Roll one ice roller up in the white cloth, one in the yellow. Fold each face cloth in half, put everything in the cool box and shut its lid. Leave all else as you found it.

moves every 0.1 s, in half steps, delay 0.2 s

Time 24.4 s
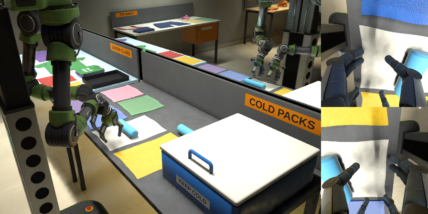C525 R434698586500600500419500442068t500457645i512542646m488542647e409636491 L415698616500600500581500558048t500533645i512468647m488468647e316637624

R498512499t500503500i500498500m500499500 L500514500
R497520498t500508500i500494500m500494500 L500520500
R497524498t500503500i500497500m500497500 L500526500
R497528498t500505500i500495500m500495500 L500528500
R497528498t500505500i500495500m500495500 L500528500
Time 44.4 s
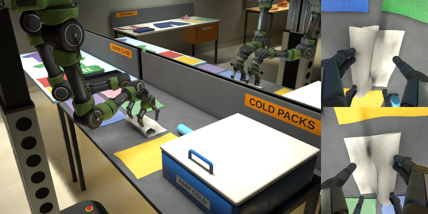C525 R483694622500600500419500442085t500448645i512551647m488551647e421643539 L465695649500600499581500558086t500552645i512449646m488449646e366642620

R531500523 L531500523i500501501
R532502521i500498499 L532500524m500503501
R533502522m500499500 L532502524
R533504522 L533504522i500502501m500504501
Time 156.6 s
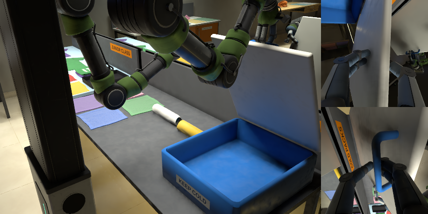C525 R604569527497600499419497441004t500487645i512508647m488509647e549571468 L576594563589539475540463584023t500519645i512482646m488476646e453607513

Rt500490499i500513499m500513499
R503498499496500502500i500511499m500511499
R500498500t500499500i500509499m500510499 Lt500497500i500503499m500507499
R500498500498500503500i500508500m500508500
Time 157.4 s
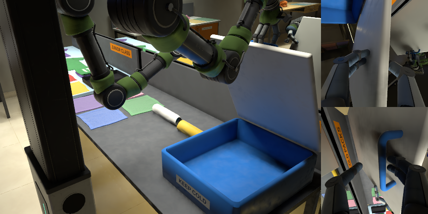C525 R605569528494600496419493441057t500463645i512537646m488537646e550568469 L576594563589539475540463584023t500518645i512482646m488475647e453607513

R503498499498500503500i500501500m500502500
Rm500502501
R502498501498500503500m500501501 Lm500510498
Ri500498500m500500501 Lm500509498
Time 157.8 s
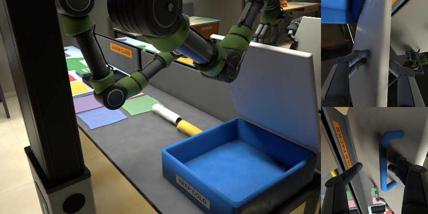C525 R606570528493600495419491441058t500463645i512539646m488538646e551567469 L576594563589539475540463584023t500519645i512482646m488475647e453607513

R502500501i500497500m500499500
R500498500499500502500m500498500
Rm500497500
R499498497
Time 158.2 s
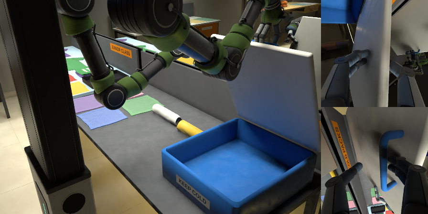C525 R606570528492599494419490442058t500463645i512537646m488539647e551566470 L576594563589539475540462584023t500519645i512483645m488476647e453607513

hold
hold
R501480498501500498500
R503462499502500497500
R502444501504502493500
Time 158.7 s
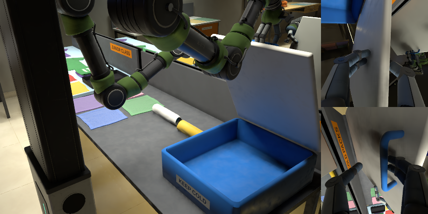C525 R606570528491599494420489442056t500463645i512536646m488536647e552565470 L576594563589539475540462584023t500519645i512483645m488476647e453607513

R500436500505502491500
R497434498507504488500
R493432496509506485500
R486436492515508479500
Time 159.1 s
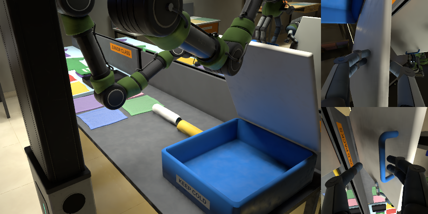C525 R607562529494600496419493442056t500463645i512536646m488536647e553562472 L576594563589539475540462584023t500519645i512483645m488476647e453607513

R477440488520508475500
R465452481522508471500
R451464473524508468500
R430478457525508466500
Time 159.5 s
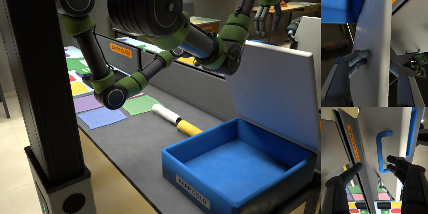C525 R605552528506600504417507445056t500463645i512536646m488536647e552562473 L576594563589539475540463584023t500519645i512483645m488476647e453607513

R414486445525506466500
R403494436522504471500
R401504435517502480500
R405522437511502486500
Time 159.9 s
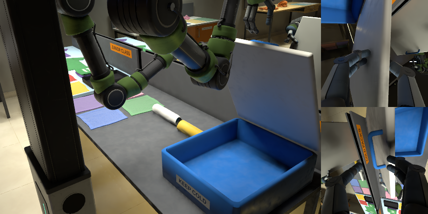C525 R595548522525595518418530451056t500463645i512536646m488536647e543573470 L576594563589539475540463584023t500519645i512483645m488476647e453607513

R408540439506500490500
R413560443
R418574446500498496500
R429582452
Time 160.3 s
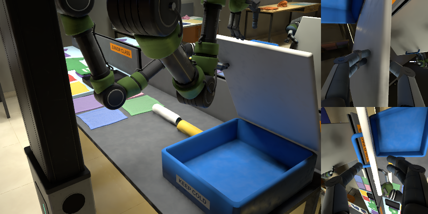C525 R580551513533591524421541454056t500463645i512536646m488536647e532585464 L576594563589539475540462584023t500519645i512483645m488476647e453607513

R436586459497496501500
R445592464495496504500
R449598469493496508500
R455604470491496511500
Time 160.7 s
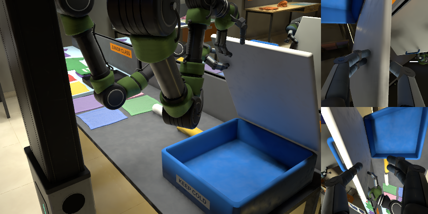C525 R569564506534591525422542453056t500463645i512536646m488536647e520597452 L576594563589539475540463584023t500519645i512483645m488476647e453607513

R457608474488496512500
R461610476487496513500
R462612477487496513500
R463608475489496514500
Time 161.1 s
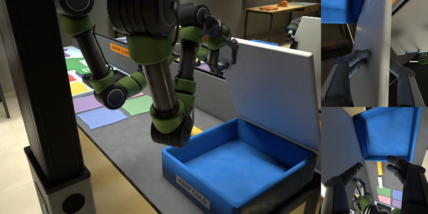C525 R562581501529593521421536450056t500463645i512536646m488536647e512605438 L576594563589539475540462584023t500519645i512483645m488476647e453607513

R463606475489496514500
R465600476489496514500
R466598479490496513500
R468594480490496513500
